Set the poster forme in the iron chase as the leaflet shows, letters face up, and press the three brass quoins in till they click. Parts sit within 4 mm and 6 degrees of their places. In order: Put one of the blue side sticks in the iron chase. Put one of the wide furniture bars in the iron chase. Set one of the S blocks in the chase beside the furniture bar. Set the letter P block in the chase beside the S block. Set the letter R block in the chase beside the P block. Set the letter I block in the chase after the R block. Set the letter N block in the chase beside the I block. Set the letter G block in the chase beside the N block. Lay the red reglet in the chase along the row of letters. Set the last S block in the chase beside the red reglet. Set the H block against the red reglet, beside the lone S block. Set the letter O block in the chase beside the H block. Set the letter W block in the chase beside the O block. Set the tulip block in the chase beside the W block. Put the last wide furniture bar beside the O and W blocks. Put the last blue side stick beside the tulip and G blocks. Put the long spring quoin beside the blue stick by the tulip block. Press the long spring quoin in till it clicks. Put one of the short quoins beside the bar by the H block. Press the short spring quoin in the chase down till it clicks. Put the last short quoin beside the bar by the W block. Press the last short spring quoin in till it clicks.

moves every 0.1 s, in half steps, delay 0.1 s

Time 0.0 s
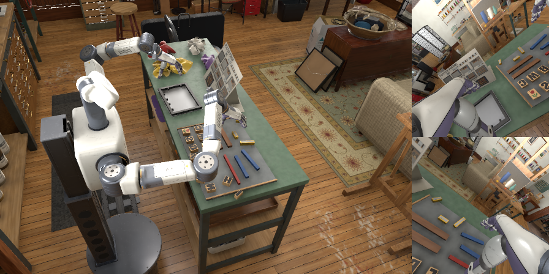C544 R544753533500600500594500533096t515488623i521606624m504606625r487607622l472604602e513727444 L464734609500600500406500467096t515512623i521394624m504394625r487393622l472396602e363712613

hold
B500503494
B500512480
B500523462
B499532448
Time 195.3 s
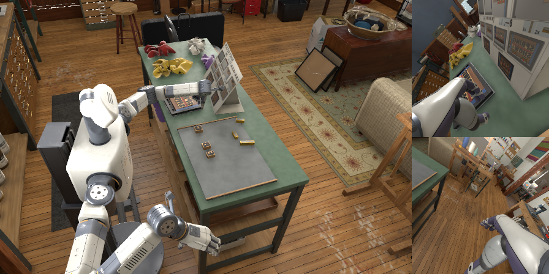C544 R508745373500600500600500508096t515488623i521606624m504606625r487607622l472604602e426729321 L512791615496600499523500403029t515475624i523431626m507431626r490460566l478461559e438760594

L598500406501508497500e591478470
L598500406501508497500e592478463
L599500403499508498500e595484452
L598500406499508498500e595492440
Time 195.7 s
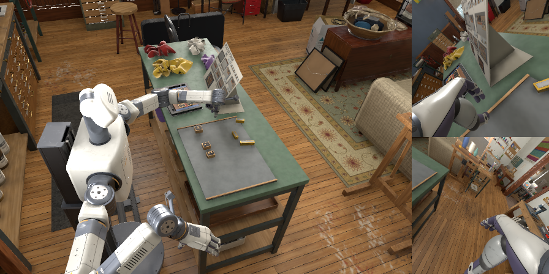C544 R507745373500600500600500508096t515488623i521606624m504606625r487607622l472604602e426729321 L532791596497600500518500402029t515475624i523431626m507431626r490460566l478461559e457756586

L600500405501508497500e593496430
L598500406501508497500
L598500406501508497500
L598500406501508497500
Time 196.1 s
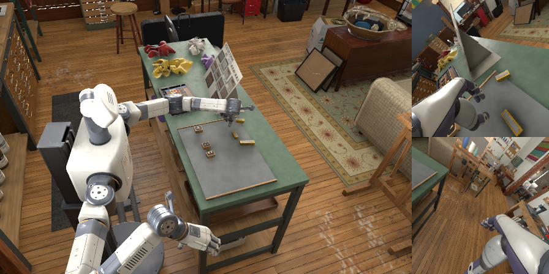C544 R507745373500600500600500508096t515488623i521606624m504606625r487607622l472604602e426729321 L552791577498600500513500401029t515475624i523431626m507431626r490460566l478461559e475755570

L596500407501506497500
L587504415501506497500
L573510427501506497500
L551520452
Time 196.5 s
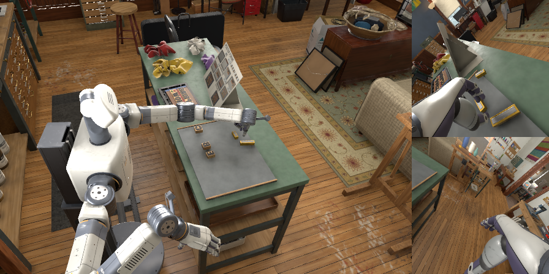C544 R508745373500600500600500508096t515488623i521606624m504606625r487607622l472604602e426729321 L569792560500600500509500400029t515475624i523431626m507431626r490460566l478461559e490750549

L525528476
L507526496
L501516502
L499506503
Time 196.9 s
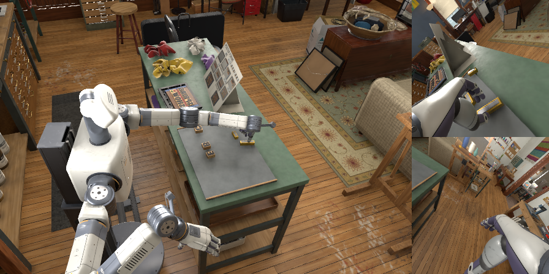C544 R508745373500600500600500508096t515488623i521606624m504606625r487607622l472604602e426729321 L573796557500600500508500400029t515475624i523431626m507431626r490460566l478461559e492750543

hold
hold
hold
hold
L499518503
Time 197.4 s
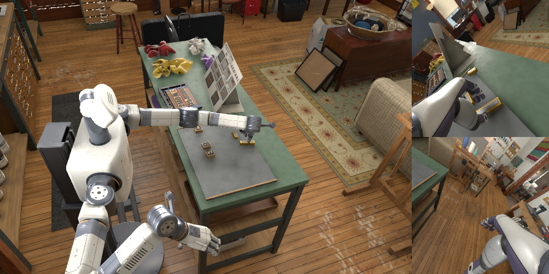C544 R508745373500600500600500508096t515488623i521606624m504606625r487607622l472604602e426729321 L573797557500600500508500400029t515475624i523431626m507431626r490460566l478461559e492751543

L499532503500502500500t500495500i500506500m500506500
L498540501
L500532500t500495500i500507500m500506500
L500520500t500496500i500506500m500506500
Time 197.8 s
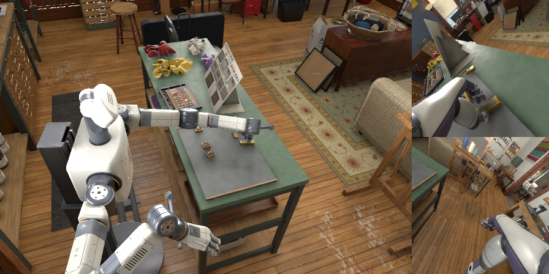C544 R508745373500600500600500508096t515488623i521606624m504606625r487607622l472604602e426729321 L572803557500600500507500400020t515471624i523436626m507436626r490460566l478461559e491754542

Lt500501500i500507500m500506500
Lt500497499i500503499m499502499
L499502498t501489497i499505498m499503498r500500498l501500499
Lt502482495i499506497m499505497r500500497l501500497
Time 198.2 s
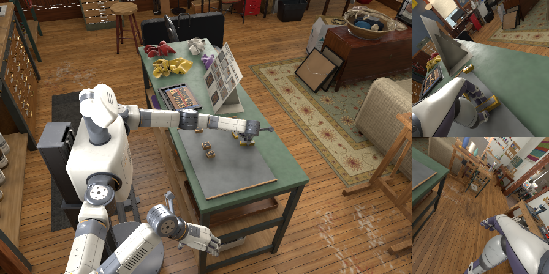C544 R507745373500600500600500508096t515488623i521606624m504606625r487607622l472604602e426729321 L572804557500600500507500400017t515472625i524440626m506439626r490460566l478461559e491754542

Lt502481495i498508497m500507497r500500497
Li498510497m500508497r500500497l501500497
Lr500500497
Lm499508496r500500497l500500498
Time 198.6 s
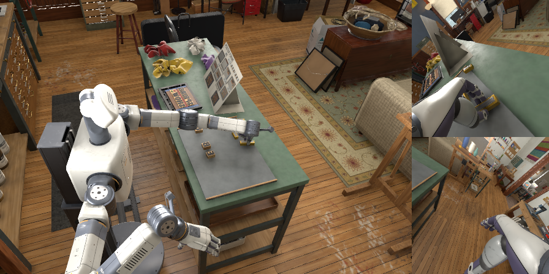C544 R507745373500600500600500508096t515488623i521606624m504606625r487607622l472604602e426729321 L572804557500600500507500400015t515469624i523439626m507439626r490460562l479461556e491754542

Lr500500497l500500498
hold
L500488500m500508497r500499498l500499498
L500464500
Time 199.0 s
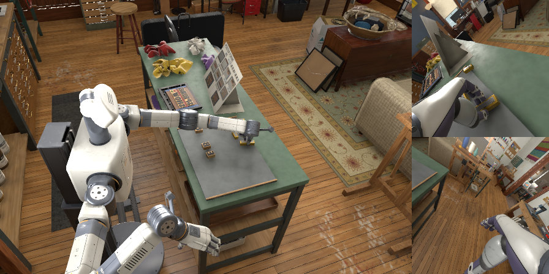C544 R508745373500600500600500508096t515488623i521606624m504606625r487607622l472604602e426729321 L572804557500600500507500400015t515470625i523440626m506440625r490460558l479460553e491754542

L485440514500498500500e493478539
L456430535503496501500t501482494r499499499l500499499
L426446559503494501500
L404472577505494501500
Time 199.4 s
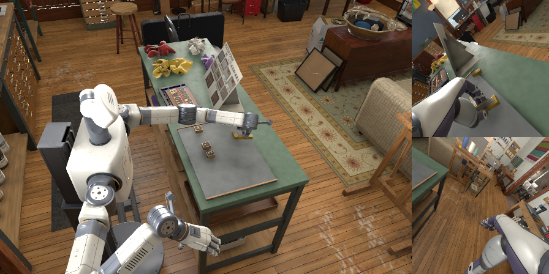C544 R508745373500600500600500508096t515488623i521606624m504606625r487607622l472604602e426729321 L565792563500600502509502400015t515469624i523440626m506439626r490459557l478459552e486752555

L395490586505492501500r500499499l500499499e420514616
L392498588505492501500e412490616
L393500590505492501500e406476608
L393500590506492503500e405476592
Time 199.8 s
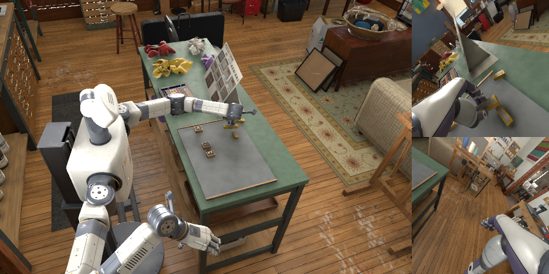C544 R508745373500600500600500508096t515488623i521606624m504606625r487607622l472604602e426729321 L544791581500600506514506401015t515469624i523440626m507439626r490458556l478458551e469752578

L396500591506492503500e408480577
L398500594506492503500
L401500597505492501500
L402498598505490501500
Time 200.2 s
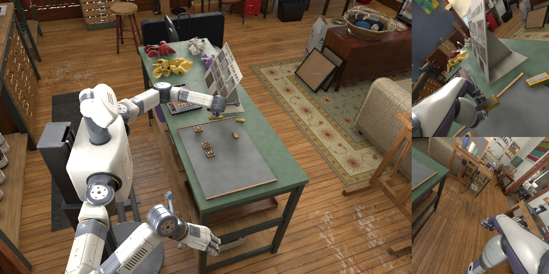C544 R508745373500600500600500508096t515488623i521606624m504606625r487607622l472604602e426729321 L523791600498599511520511403015t515469624i523440626m507439626r490458556l478458551e449749593

L405498599505492501500
L408500600506492503500
L413498601506492503500
L413498606506492503500
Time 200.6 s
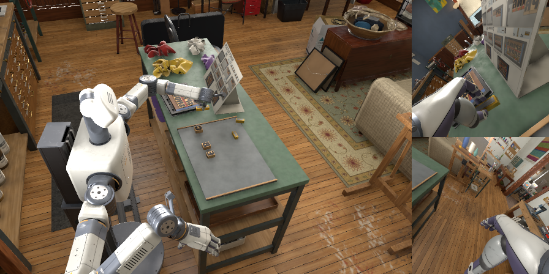C544 R508745373500600500600500508096t515488623i521606624m504606625r487607622l472604602e426729321 L504791621496599515525515404015t515469624i523440626m507439626r490458556l478458551e430743600

L418498606505492501500
L419500607505492501500
L421498611506492503500
L424498611506492503500
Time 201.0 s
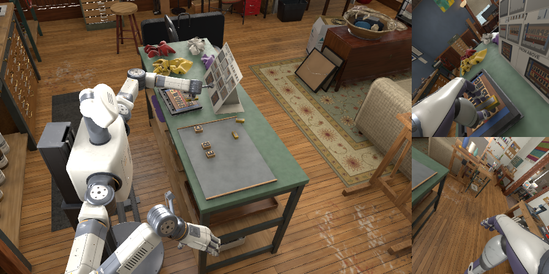C544 R507745373500600500600500508096t515488623i521606624m504606625r487607622l472604602e426729321 L488791643494598518530519407015t515469624i523440626m507439626r490458556l478458551e416736603

L425498613508492502500
L426500615508492502500
L428500616507492500500
L430502615505492501500
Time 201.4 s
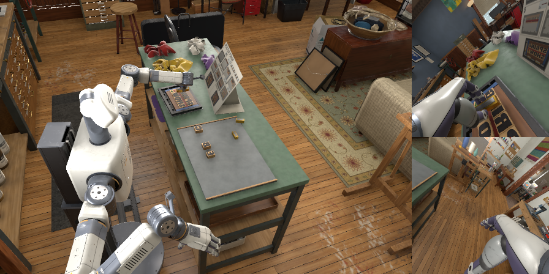C544 R507745373500600500600500508096t515488623i521606624m504606625r487607622l472604602e426729321 L473791666491597522535524409015t514469624i523440626m507439626r490458556l478458551e410732603

L438512603506492503500
L448526586506494503500t503483494r500499499
L468536556
L486538527
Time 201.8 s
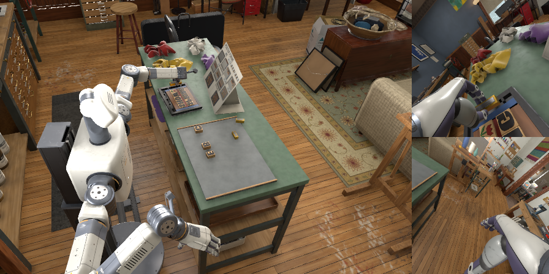C544 R508745373500600500600500508096t515488623i521606624m504606625r487607622l472604602e426729321 L462795684488596525538527412015t515469624i523440626m507439626r490457556l478458551e411734603

L499530505
L502518499
hold
hold
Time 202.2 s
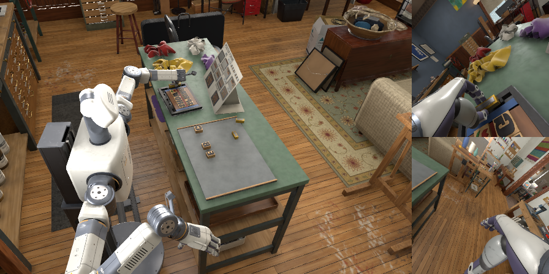C544 R508745373500600500600500508096t515488623i521606624m504606625r487607622l472604602e426729321 L462800685488596525538528412015t515469624i523440626m506439626r490457555l478458551e412735603

hold
L500502500502498499500
L498504501502496499500
L497510499
L499512498
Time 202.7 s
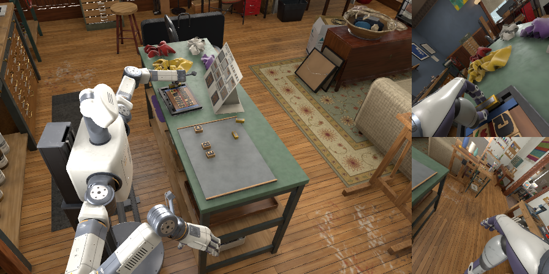C544 R508745373500600500600500508096t515488623i521606624m504606625r487607622l472604602e426729321 L461800685488596526540528413015t515469624i523440626m506439626r490457555l478458551e413736603

L501508497496500498500
L502502496491500496500
L500502500482500492500
L497502506471500487500
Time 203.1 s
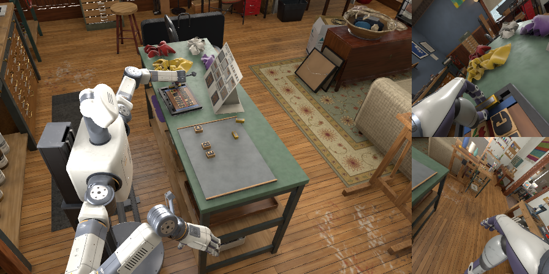C544 R508745373500600500600500508096t515488623i521606624m504606625r487607622l472604602e426729321 L462802684490597522540524412015t515469624i523440626m507439626r490457555l478458551e413736603

L494502510468500484500
L496502509471500487500
L499502505482500492500
hold
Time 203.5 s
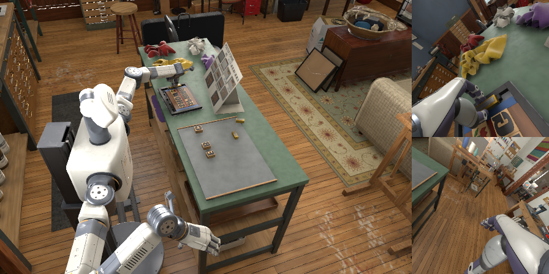C544 R507745373500600500600500508096t515488623i521606624m504606625r487607622l472604602e426729321 L461803685499600501542502409015t515469624i523440626m507439626r490457555l478458551e415737603

L498500501
hold
hold
hold
